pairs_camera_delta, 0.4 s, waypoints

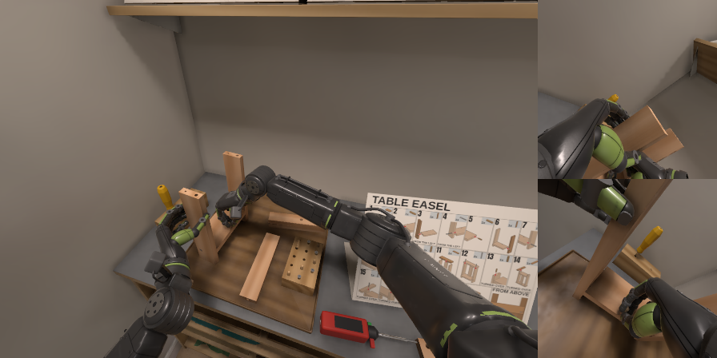R -121 142 698, 1 79 62, -92 -23 31, 0, tips 15 43 122, 24 54 124, 6 55 123, -10 41 63, -22 40 56. L -190 86 550, 42 -56 72, 91 26 -33, 53, tips 15 -13 124, 21 -81 125, 4 -81 125, -12 -82 121, -27 -76 109. Base. Head -13 38. Camera 632, 0 -79 -61

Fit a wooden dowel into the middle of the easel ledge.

R: position x=-2 y=-1 z=-1 rotation rx=+0.5 ry=+0.0 rz=-0.1 grip=+19 thumb thumb_x=+0 thumb_y=-12 thumb_z=+3 index index_x=+0 index_y=+10 index_z=+2 middle middle_x=+1 middle_y=+9 middle_z=+3 ring ring_x=+0 ring_y=+0 ring_z=+2 little little_x=+0 little_y=+0 little_z=+2 | L: position x=+1 y=+0 z=+0 rotation rx=-0.5 ry=+0.4 rz=+0.1 grip=-15 thumb thumb_x=+4 thumb_y=-52 thumb_z=-20 index index_x=-1 index_y=+31 index_z=-8 middle middle_x=+0 middle_y=+18 middle_z=-4 ring ring_x=+0 ring_y=+8 ring_z=-1 little little_x=+0 little_y=+0 little_z=+0 | base forward=+0 left=+0 turn_left=+0.0
